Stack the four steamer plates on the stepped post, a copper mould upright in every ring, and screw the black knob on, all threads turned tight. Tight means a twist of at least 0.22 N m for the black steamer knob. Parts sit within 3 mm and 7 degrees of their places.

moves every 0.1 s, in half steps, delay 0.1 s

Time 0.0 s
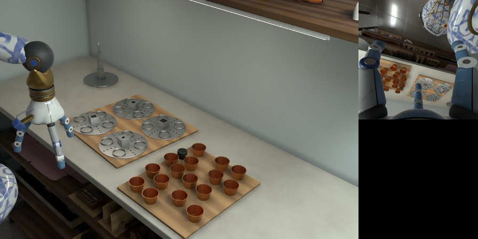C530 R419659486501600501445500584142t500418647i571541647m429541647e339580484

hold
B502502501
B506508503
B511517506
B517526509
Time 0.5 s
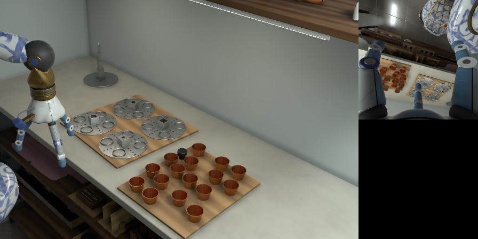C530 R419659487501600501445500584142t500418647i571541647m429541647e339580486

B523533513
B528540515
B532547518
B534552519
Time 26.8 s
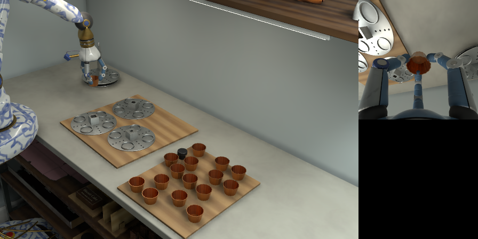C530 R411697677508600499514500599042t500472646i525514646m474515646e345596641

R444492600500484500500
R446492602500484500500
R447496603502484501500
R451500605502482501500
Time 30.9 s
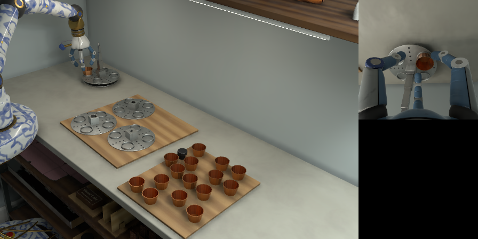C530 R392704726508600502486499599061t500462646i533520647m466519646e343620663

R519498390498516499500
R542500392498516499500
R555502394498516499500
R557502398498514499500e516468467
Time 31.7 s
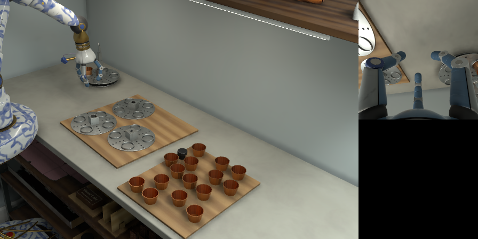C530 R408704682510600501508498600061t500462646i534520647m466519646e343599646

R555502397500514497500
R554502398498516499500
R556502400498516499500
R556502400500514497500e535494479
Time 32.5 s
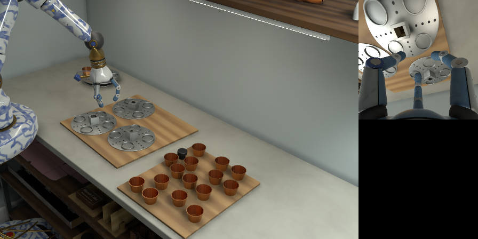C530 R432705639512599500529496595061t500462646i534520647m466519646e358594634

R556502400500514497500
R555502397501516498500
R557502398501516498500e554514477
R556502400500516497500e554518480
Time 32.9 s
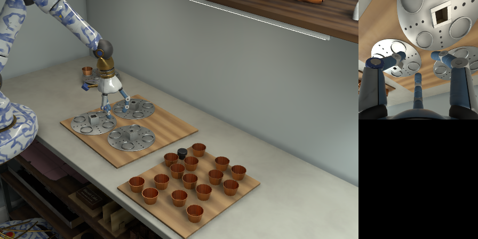C530 R443706618512599500539496592061t500462646i534520647m466519646e369596628

R557502398500516497500e556520474
R555502397500514497500e558522468
R554502398501514498500e559526466
R556502400501516498500
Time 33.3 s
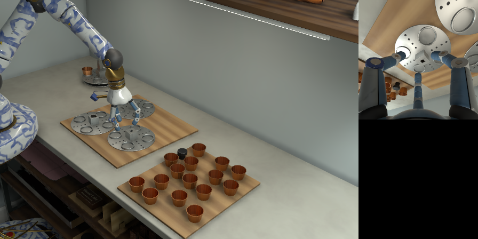C530 R455706597513599498549495587061t500462646i534520647m466519646e381600623

R556502400500516497500
R557502398500514497500
R555502397500514497500
R557504398501516496500
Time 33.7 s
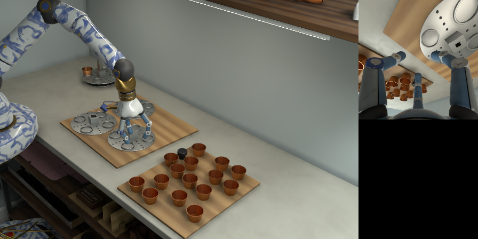C530 R467707576513599497558494581061t500462646i534520647m466519646e394606614

R557504398501516496500e554550446
R557502398500516497500
R556502400500514497500
R556502400501514496500
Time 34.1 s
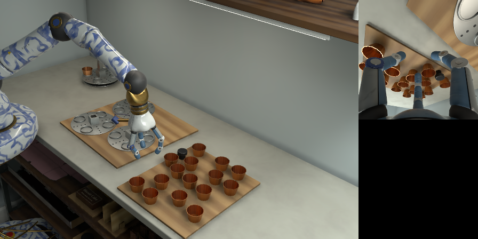C530 R479707554514599496567493574061t500462646i533520647m466519646e405617602

R556504400501514496500
R553504407501514496500
R538510434500510497500
R523514462500506497500
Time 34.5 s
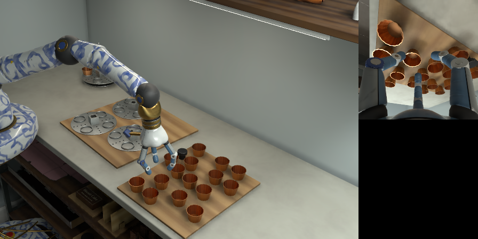C530 R489708534515599496574492567061t500462646i533520647m466519646e413631584

R511510485
R505504496
hold
hold
R500516500
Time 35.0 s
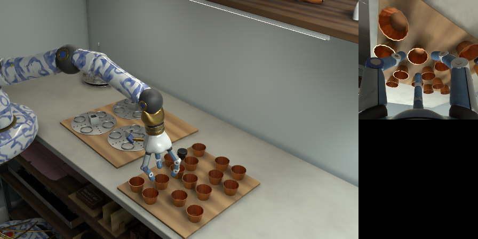C530 R491710531515599495575492566061t500462646i533520647m466519646e415636578

R498532499
R498540499
R500532500
R500520500
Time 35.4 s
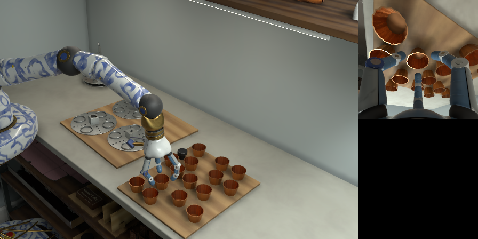C530 R491715531515599495575492566061t500462646i533520647m466519646e415638578

hold
hold
hold
Rt500505500i495497500m505498500
Rt500511500i490494500m510495500
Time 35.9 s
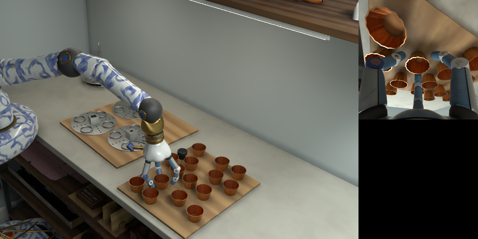C530 R491718531516599495575491566061t500462646i533520647m466519646e416639578

Rt500512500i490494500m510494500
Rt500510500i490494500m510494500
Rt500501499i498498499m503498499
Rt500505497i493496496m508494496
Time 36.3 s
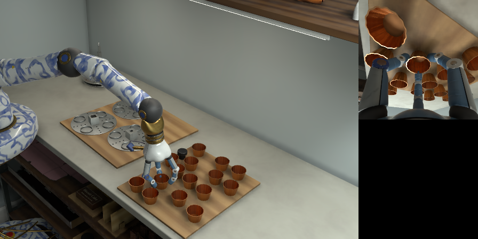C530 R491718531516599495575492566044t500471647i526515647m473516648e416639578

Rt500509495i488493493m513492493
Rt500508496i490495495m511493495
R498488503t500509497i489495496m511493495
R496470509500498500500e498484513
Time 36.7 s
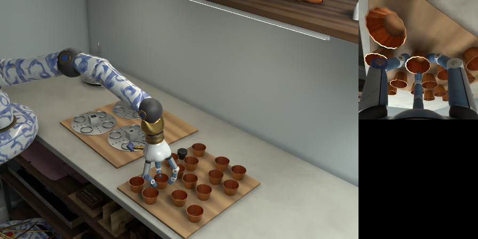C530 R491718531516599495575492566042t500471646i525514645m475515646e416639578

R490464535500490500500e493466537
R478474571500480500500i490494496
R468486598500472500500
R463492609502468501500
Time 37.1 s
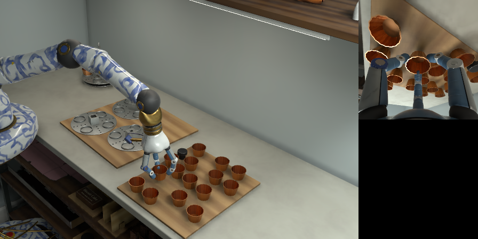C530 R489712538516599496570491571042t500471646i525514645m474515646e414632586

R464492610500466503500
R464492610499466502500
R464492610499468502500e462454562
R465492608500468503500e463462554
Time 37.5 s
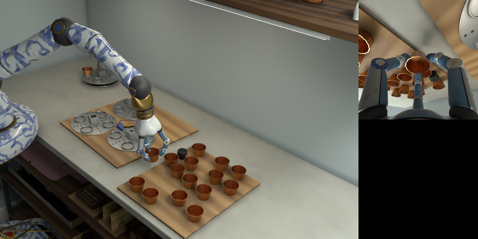C530 R482711561517599500551491586042t500470646i525514645m475515646e406618600

R465492608502468501500e462464549
R464492610502468501500
R465492608500468503500
R465492608500466503500
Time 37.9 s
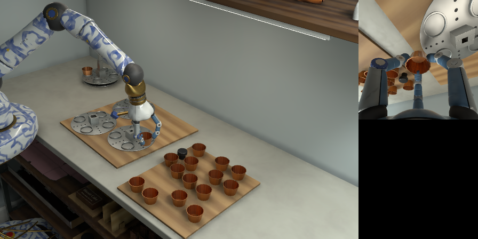C530 R474709584517598504530491595042t500470646i525514645m475515646e398610611

R467492607502468501500
R465492608500468500500
R465492608500468500500e463484537
R465492608502468501500
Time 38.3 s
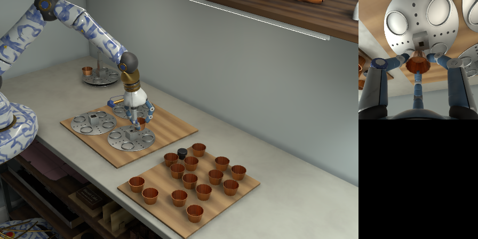C530 R467708607515599507507492599042t500470646i525514645m475515646e390604618

R465492608502468501500
R465492608499466502500
R464492610500466500500
R465492608502468501500
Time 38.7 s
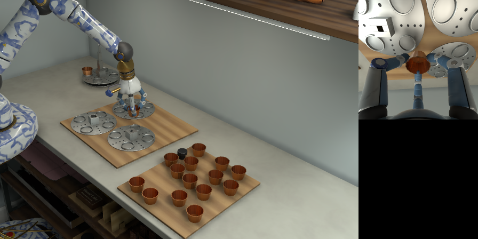C530 R460706630513599510483492598042t500470646i525514645m475515646e383602624

R465494608502468501500e476504532
R465494608500468500500
R466492611500468500500
R467492607502468501500
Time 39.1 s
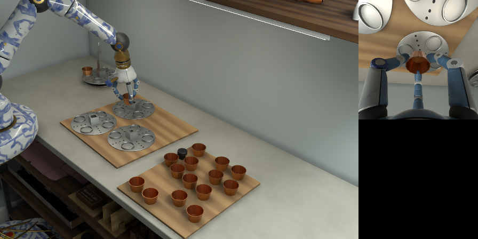C530 R452705653510599513460492592042t500470646i525514645m475515646e377602631

R465492608502468501500
R465494608500468500500i490495497m510492496
R464494610500468500500e489522539
R467492607503468500500e492526539
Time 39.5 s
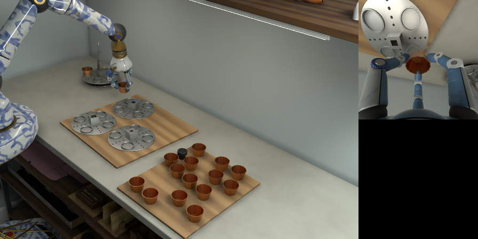C530 R446703673507599515443492582042t500470646i525514645m475515646e375605637

R465492608503468500500
R465494608502468501500
R467494610500468500500
R468492608501468498500
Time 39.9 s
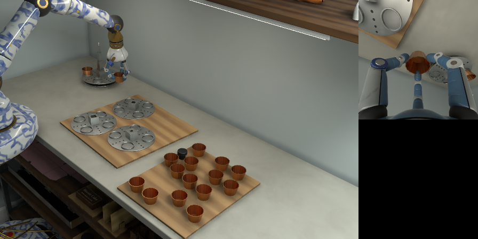C530 R438702699502599516424492564042t500470646i524514646m474514646e374612646

R465492608503466500500
R465494608502466501500
R469506601502470501500
R475526586503476500500t500510497i491494497
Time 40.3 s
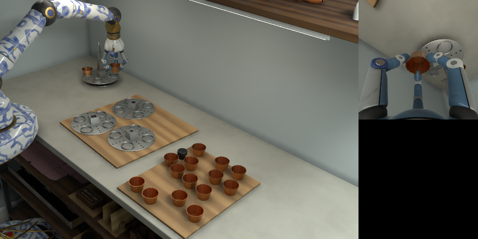C530 R431700719499599516412492546042t500470646i524514646m474514646e376624654

R483542557503484500500
R492546529
R500534507
R500516500
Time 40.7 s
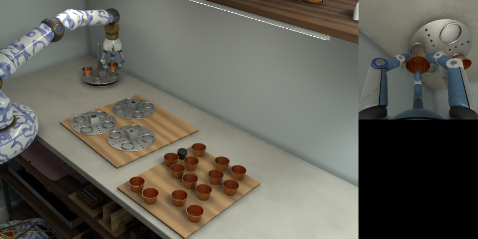C530 R426707734497599515406492532042t500470646i525514646m474514646e379641660

hold
hold
hold
R501508498497500498500
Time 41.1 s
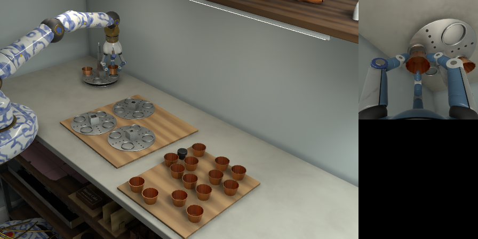C530 R426710734497599516406492532042t500470646i525514646m474514646e379641660

R500516500495500496500
R500522500495500496500
R500520500
R500514500
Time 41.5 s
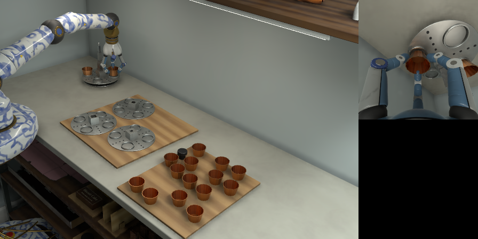C530 R427712734499599514406494532042t500470646i525514646m474514646e379643661

hold
hold
Rt500508497i494495497m508495497
Rt500503499i498498499m503498499
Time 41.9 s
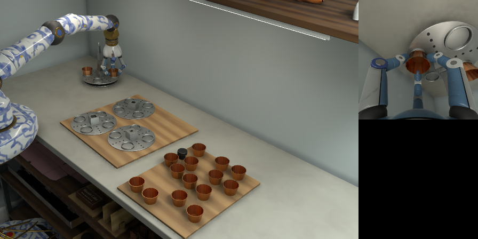C530 R427714734499599513406495532042t500470646i525514646m474514646e379644661

Rt500499500i500501500m499500500
Rt500499500i501501500m499500500
Rt500498500i501501500m498500500
Rt500498500i502501500m498501500
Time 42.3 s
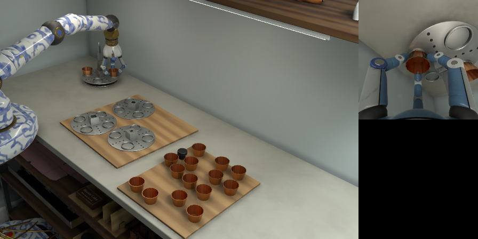C530 R427714734499599513406495532045t500469646i526514646m473515646e379644661

Rt500494500i506503500m495503500
Ri506504500
Rt500496500m496503500
Ri503502501m498502501
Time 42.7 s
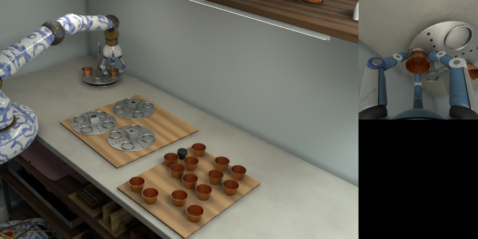C530 R427714734499599513406494532056t500464646i531517646m469517646e379644661

R501496498
R501476498t500499500
R502456494500502500500
R510452463500512500500
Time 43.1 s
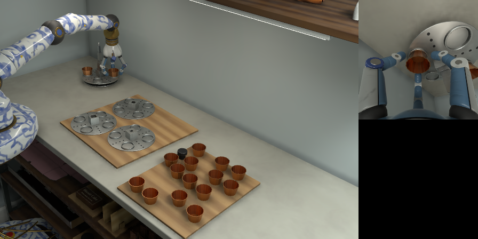C530 R427714734499599513406494532061t500462646i533519647m467519647e379643661

R519462427500524500500e471394472
R523476400502530501500e468390462
R526490390502534501500
R528500387500536500500
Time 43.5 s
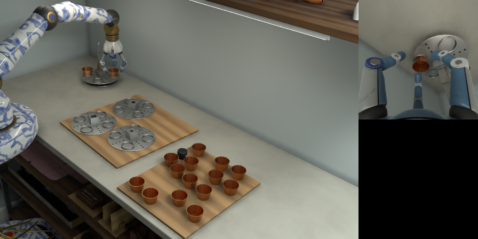C530 R429705725500599514410494543061t500461646i534519647m467519647e374625656

R528502387500536500500
R527502388499536502500
R529500390499536502500
R529500390499536502500
